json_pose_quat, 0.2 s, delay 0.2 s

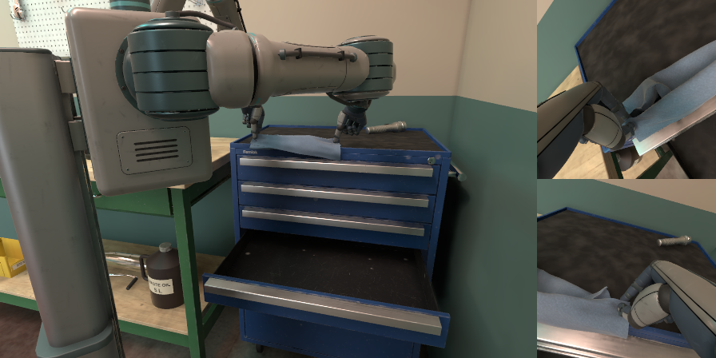R 625 181 421, -25 34 -91, 81 59 -1, 0, tips 15 42 121, 17 57 121, 7 32 69, -8 28 64, -17 31 56. L 423 354 424, -19 -14 -97, -65 -72 24, 0, tips 16 -44 120, 17 -58 122, 7 -33 70, -8 -29 64, -17 -31 56. Camera -15 -597 606, 43 85 -30, 89 -46 -2
{"right": {"position": [0.625, 0.181, 0.421], "rotation": [0.194, -0.444, -0.870, -0.094], "gripper": 0.000, "thumb": [0.015, 0.042, 0.121], "index": [0.017, 0.057, 0.121], "middle": [0.007, 0.032, 0.069], "ring": [-0.008, 0.028, 0.064], "little": [-0.017, 0.031, 0.056]}, "left": {"position": [0.423, 0.354, 0.424], "rotation": [0.102, 0.925, -0.360, -0.066], "gripper": 0.000, "thumb": [0.016, -0.044, 0.120], "index": [0.017, -0.058, 0.122], "middle": [0.007, -0.033, 0.070], "ring": [-0.008, -0.029, 0.064], "little": [-0.017, -0.031, 0.056]}}

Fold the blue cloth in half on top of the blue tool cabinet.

{"right": {"position": [0.650, 0.204, 0.417], "rotation": [0.177, -0.463, -0.861, -0.119], "thumb": [0.016, 0.054, 0.116], "index": [0.019, 0.042, 0.116], "ring": [-0.008, 0.028, 0.063], "little": [-0.017, 0.031, 0.058]}, "left": {"position": [0.439, 0.368, 0.423], "rotation": [0.023, 0.933, -0.359, -0.019], "thumb": [0.019, -0.068, 0.107], "index": [0.022, -0.029, 0.108], "middle": [0.007, -0.032, 0.071], "ring": [-0.008, -0.029, 0.063], "little": [-0.016, -0.031, 0.057]}}
